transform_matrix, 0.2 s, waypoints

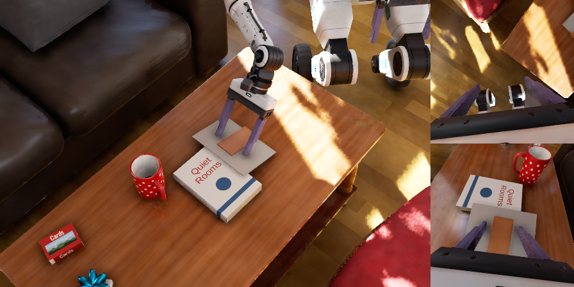R 535 -514 486, 40 -41 -82, -71 -71 0, 90. L 368 -52 684, 0 0 -100, 0 -100 0, 128. Camera 1390 -544 1653, -59 -1 -81, 5 100 -5
right matrix: 0.583 -0.707 0.401 0.535 -0.579 -0.707 -0.406 -0.514 0.570 0.005 -0.821 0.486; gripper: 0.090
left matrix: 1.000 0.001 -0.001 0.368 0.001 -1.000 -0.001 -0.052 -0.001 0.001 -1.000 0.684; gripper: 0.128

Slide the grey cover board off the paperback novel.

right matrix: 0.583 -0.711 0.392 0.481 -0.592 -0.703 -0.395 -0.501 0.557 -0.002 -0.831 0.463
left matrix: 1.000 0.001 -0.001 0.369 0.001 -1.000 0.000 -0.052 -0.001 0.000 -1.000 0.684
